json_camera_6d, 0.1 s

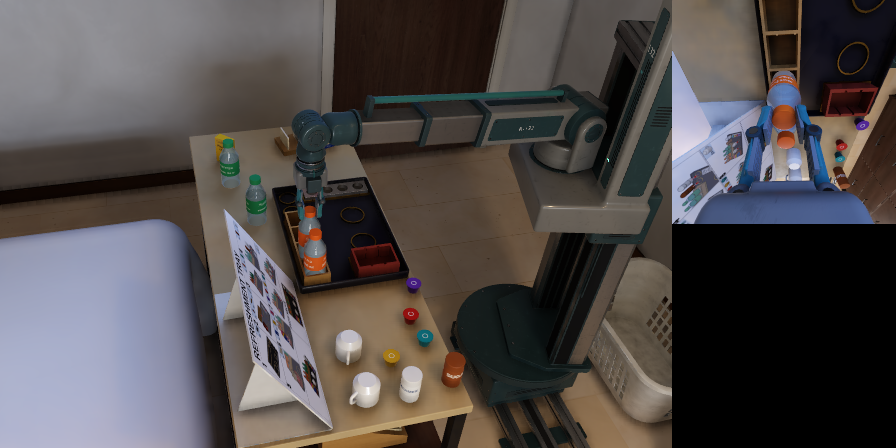R -63 -32 1632, -4 75 66, 97 -13 21, 29. Base. Camera 1225, 4 -75 -66
{"arm": {"position": [-0.063, -0.032, 1.632], "rotation": [-0.243, -0.644, 0.725, 0.969, -0.133, 0.206], "gripper": 0.029}, "base": [0.000, 0.000, 0.000]}

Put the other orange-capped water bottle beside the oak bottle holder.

{"arm": {"position": [-0.063, -0.018, 1.643], "rotation": [-0.243, -0.644, 0.725, 0.969, -0.133, 0.206], "gripper": 0.023}, "base": [0.000, 0.000, 0.000]}
